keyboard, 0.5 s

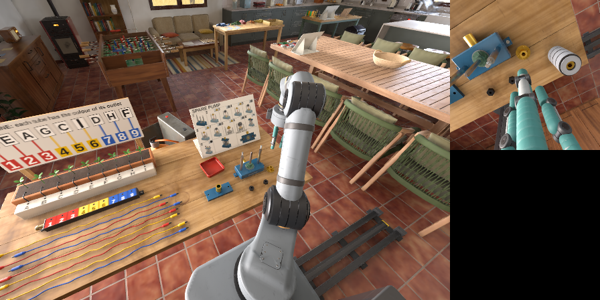R 251 596 645, 0 100 1, 77 -1 64, 33. Camera 806, 0 70 71, 100 0 0

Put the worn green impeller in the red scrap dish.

> a97 f5 w6 e12
